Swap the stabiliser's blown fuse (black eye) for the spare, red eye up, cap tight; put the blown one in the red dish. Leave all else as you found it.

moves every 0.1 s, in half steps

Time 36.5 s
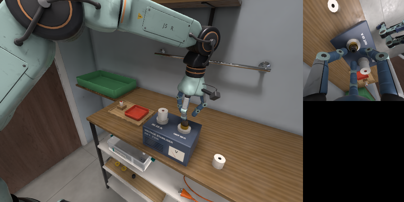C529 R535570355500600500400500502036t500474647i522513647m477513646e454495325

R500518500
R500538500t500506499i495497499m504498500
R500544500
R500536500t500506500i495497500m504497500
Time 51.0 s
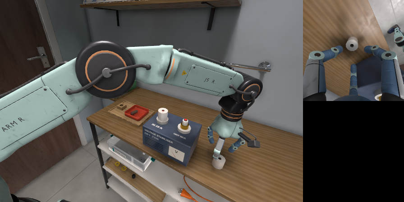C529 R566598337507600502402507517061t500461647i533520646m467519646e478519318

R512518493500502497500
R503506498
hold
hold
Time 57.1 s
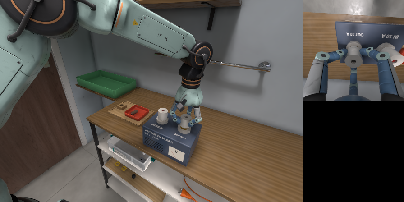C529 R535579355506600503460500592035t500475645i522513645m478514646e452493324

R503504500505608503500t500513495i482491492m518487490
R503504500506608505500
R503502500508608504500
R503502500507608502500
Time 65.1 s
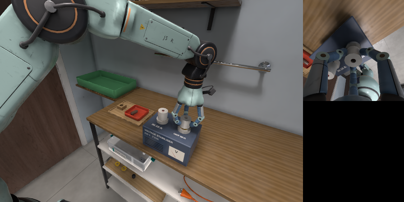C529 R535579355500600500470500405036t500474646i522513646m477512646e456496325

R502498499498606501500i482488491m519491491
R502498499500588500500
R500498500500568500500t500511496i486491494m515493494
R500498500500538500500t500504499i495497498m505497498
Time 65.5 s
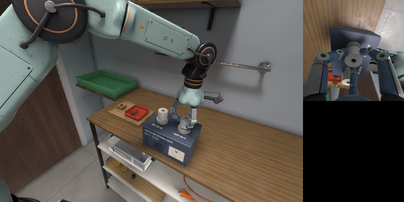C529 R535579355500600500417500444036t500474646i523513646m477513646e456496325

Rt500499500i500501500m499500500
Rt500497500i502502500m497501500
R502500499498492501500t500495500i504502500m496502500
R500500500500466500500t500493500i505503500m495503500
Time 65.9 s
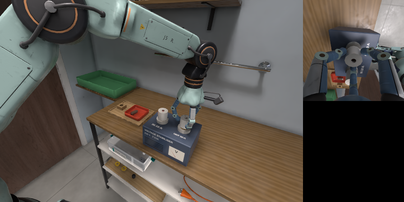C529 R535579355500600500415500447043t500471646i525515646m474514646e456496325

R500500500500438500500t500495500i504502500
R500500500500416500500t500498500m498502500
R500500500500400500500
R500500500502394499500i501500500
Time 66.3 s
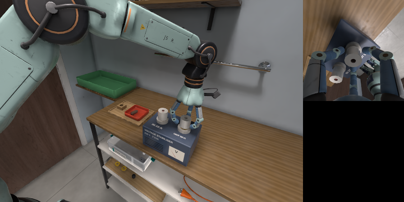C529 R535579355500600500461500408051t500466646i529517646m470517647e456496326

R500500500503394500500
R500500500501394502500
R500500500500394500500
R500500500502392499500
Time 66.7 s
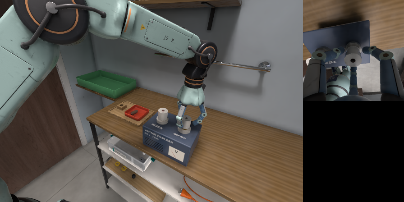C529 R535579355500600500539500408052t500466646i529517647m470517647e456496325

R500500500502392499500
R500500500500394500500
R500500500500394500500
R500500500501394502500
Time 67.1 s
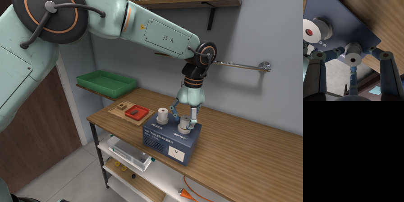C529 R535579355500600500594500466052t500466646i529517647m470517647e456496325

R500500500501394502500
R500500500502392499500
R500500500502394499500
R500500500500394500500
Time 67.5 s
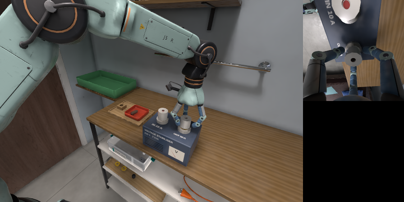C529 R535579355500600500589500545052t500466646i529517647m470517647e456496325

R500500500500392500500
R500500500500394500500
R500500500500394500500
R500500500500392500500
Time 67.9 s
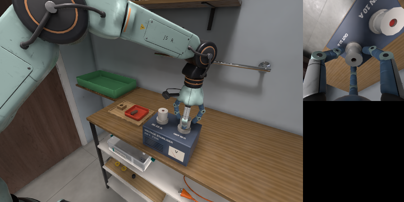C529 R535579355500600500529500596052t500466646i529517647m470517647e456496325

R500500500502394499500t500505500i495497500m505497500
R500500500502412499500t500511500i490494500m510494500
R500500500500434500500t500511500i490494500m510494500
R500500500500462500500t500503500i496498499m504498499
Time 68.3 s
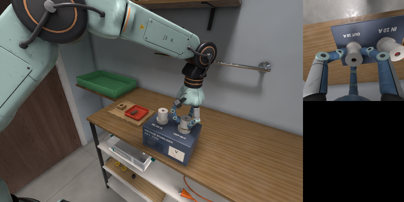C529 R535579355500600500463500593037t500474647i524514647m477513647e456496325

R500500500500488500500t500505497i491494495m508496496
R500502500t500510495i486491492m513493493
R500500500500500500500
Rt500509496i488491494
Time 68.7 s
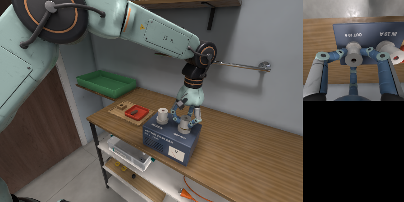C529 R535579355500600500458500591036t500474646i522514646m478513646e456496325

R500500500500506500500
R500500500500532500500
R500498500498562501500
R500498500498586501500
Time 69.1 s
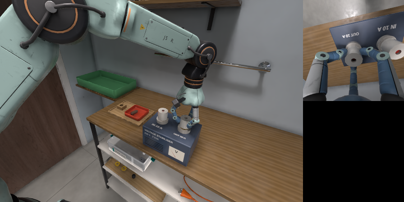C529 R535579355500600500480500598036t500474646i523513646m478513646e456496326

R500500500500600500500i486493494
R500500500500606500500t500512496i484492493m513492494
R500498500500606500500t500514495i482491492m515491493
R500498500500608500500t500514494i481490491m516490492
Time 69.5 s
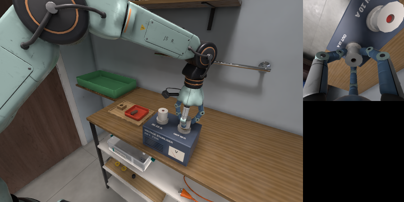C529 R535579355500600500555500583035t500474646i523512646m478513646e456496325

R500500500498608501500
R500500500498608501500
R500498500499606498500
R500498500499606498500
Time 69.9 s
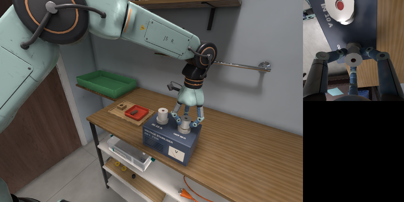C529 R535579355500600500599500517035t500474646i523512646m478512645e456496325

R500500500500608500500
R500500500500608500500
R500498500498608501500
R501498502498606501500
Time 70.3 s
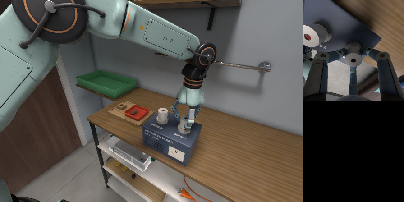C529 R535579355500600500580500440035t500474646i523513646m478512646e456496325

R503500500500608500500
R502500499500606500500
R500498500498606501500
R501498502497608500500
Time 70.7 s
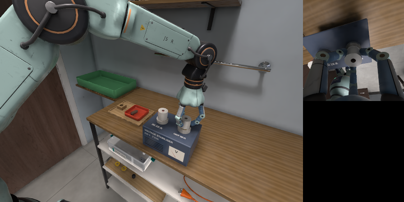C529 R535580355500600500511500401035t500474646i522513646m478512646e456496325

R502500499499608498500
R502500499500606500500
R502498499498604501500
R502498499498590501500
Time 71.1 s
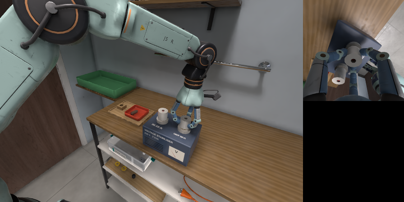C529 R535580355500600500436500423035t500474645i522513646m477512646e456496326

R502498499500570500500t500511496i487491494m514493494
R502498499500540500500t500504499i495497498m505497498
Rt500499500i501500500m499500500
Rt500497500i502501500m497501500
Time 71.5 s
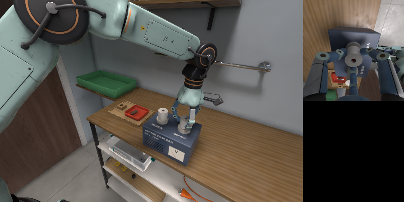C529 R535580355500600500414500449037t500474646i523514646m476513646e456496325

R500500500500492500500t500495500i504502500m496502500
R500500500500466500500t500494500i506503500m495503500
R500500500500438500500m496503500
R500500500502414499500m498502500
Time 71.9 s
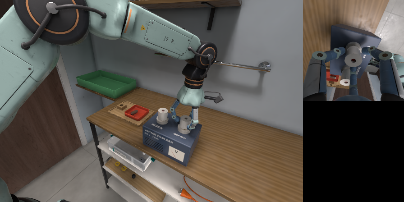C529 R535579355500600500429500429049t500467646i528516646m471516646e456497325

R500500500502398499500
R500500500500394500500
R500500500500392500500t500499501
R500500500502392499500
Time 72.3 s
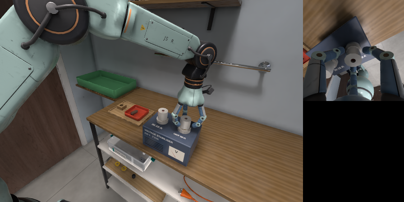C529 R535580355500600500501500400051t500466646i529517646m471517646e456496326

R500500500503392500500
R500500500501392502500
R500502500500392500500
R500500500502392499500
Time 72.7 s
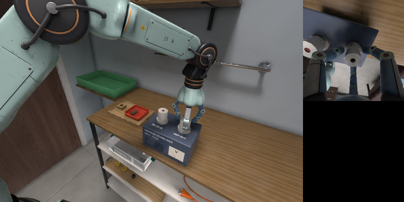C529 R535580355500600500574500432052t500466647i529517646m471517646e456496326

R500500500502390499500
R500500500500390500500
R500500500500392500500
R500500500500394500500
